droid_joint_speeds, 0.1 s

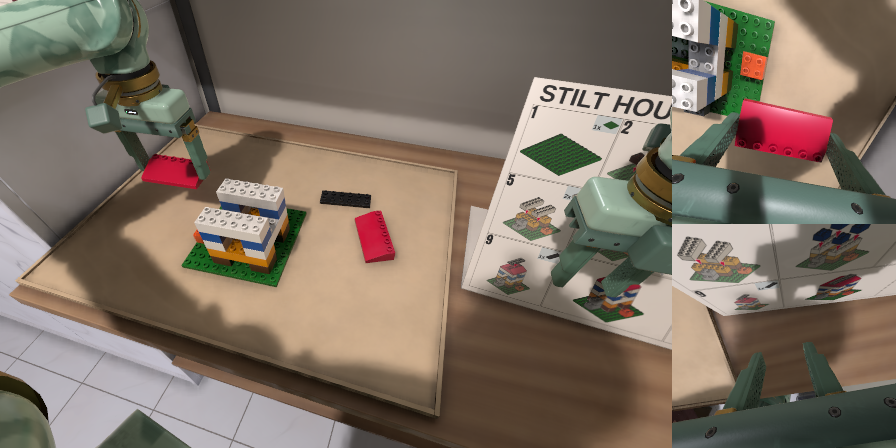R joints 106 33 -83 106 135 -121 -79, 497 -125 131, 0 0 -100, 23 -97 0, 43. L joints 113 84 -92 108 132 -117 -102, 446 457 118, 1 0 -100, -25 97 -1, 94. Torso joints 210. Base. Head 27 48. Camera 195 36 441, 60 30 -74, 45 -89 0

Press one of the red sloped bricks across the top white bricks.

[0.00, 0.00, 0.00, -0.01, 0.00, 0.00, 0.00, 0.61, 0.34, -0.24, 0.03, 0.25, 0.55, -0.45, 2.20, 0.23, 0.000, 0.000, 0.000, 0.00, 0.00, 0.00]
